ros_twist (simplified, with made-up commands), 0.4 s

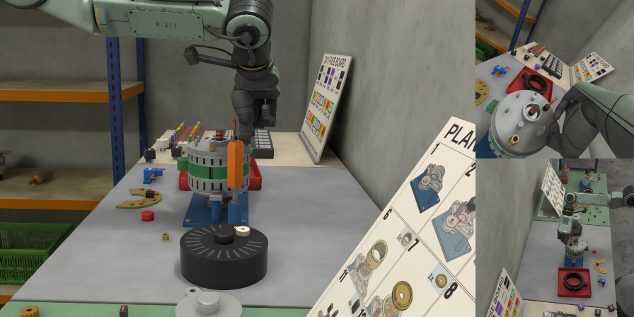R 654 -205 138, 4 4 -100, 62 78 6, 0, tips 23 42 129, 24 67 131, 8 53 79, -14 50 70. Base. Camera 238 -950 323, 45 86 -25, 89 -46 2

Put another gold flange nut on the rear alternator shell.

twist: {linear: {x: 0.003, y: -0.006, z: -0.003}, angular: {x: 0.00, y: 0.00, z: 0.00}}
gripper: {position: 0.000}
thumb: {thumb_x: 0.000, thumb_y: 0.000, thumb_z: 0.000}
index: {index_x: 0.000, index_y: 0.000, index_z: 0.000}
middle: {middle_x: 0.000, middle_y: 0.000, middle_z: 0.000}
ring: {ring_x: 0.000, ring_y: 0.000, ring_z: 0.000}
cmd_vel: {linear: {x: 0.000, y: 0.000}, angular: {z: 0.000}}
